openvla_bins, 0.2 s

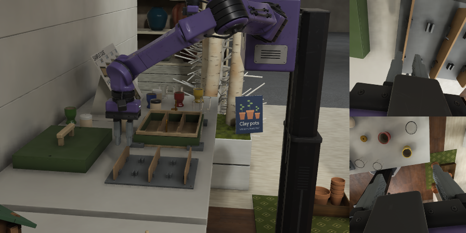R 81 -387 2099, -2 96 28, 10 -28 96, 94. L -151 71 1347, -2 96 28, 99 5 -11, 22. Base. Camera 533, 2 -96 -28

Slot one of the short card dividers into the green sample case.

128 128 128 128 128 128 255 124 142 134 128 128 128 61 128 128 128
